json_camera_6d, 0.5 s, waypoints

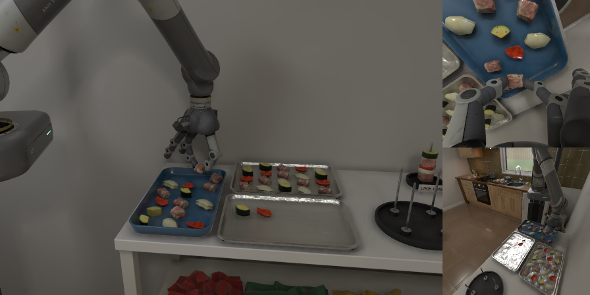R -61 47 1100, -2 93 37, -75 -26 61, 29, tips 0 -29 175, 30 114 166, 0 24 178, -30 111 168. Base. Camera 491, -1 -94 -35
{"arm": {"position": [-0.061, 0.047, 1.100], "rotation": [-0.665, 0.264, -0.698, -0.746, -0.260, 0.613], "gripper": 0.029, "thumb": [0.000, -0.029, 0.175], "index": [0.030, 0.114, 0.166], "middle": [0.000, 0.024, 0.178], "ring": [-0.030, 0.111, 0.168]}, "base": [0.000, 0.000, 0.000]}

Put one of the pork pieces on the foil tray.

{"arm": {"position": [0.021, 0.065, 1.025], "rotation": [-0.995, -0.032, 0.098, 0.103, -0.382, 0.918], "gripper": 0.014, "thumb": [0.000, -0.027, 0.175], "index": [0.030, 0.113, 0.166], "middle": [0.000, 0.020, 0.176], "ring": [-0.030, 0.111, 0.168]}, "base": [0.000, 0.000, 0.000]}
